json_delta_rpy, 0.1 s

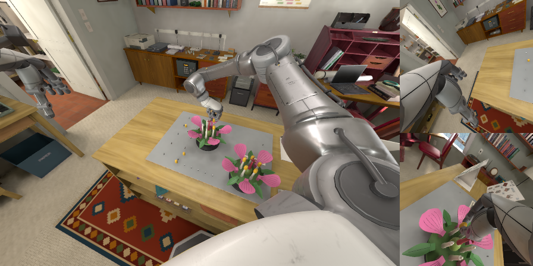R 617 -350 190, 0 -1 -100, -68 -73 1, 1, tips 16 38 134, 18 62 135, 7 48 68, -12 47 60. L 587 192 483, 0 0 -100, -100 0 0, 104, tips 9 10 133, 25 -112 135, 6 -113 135, -11 -113 131. Base. Head -25 47. Camera 129 -34 694, 62 -29 -73, -42 -91 0

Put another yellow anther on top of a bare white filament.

{"right": {"position": {"x": -0.9, "y": 0.5, "z": -2.0}, "grip": 0.00}}
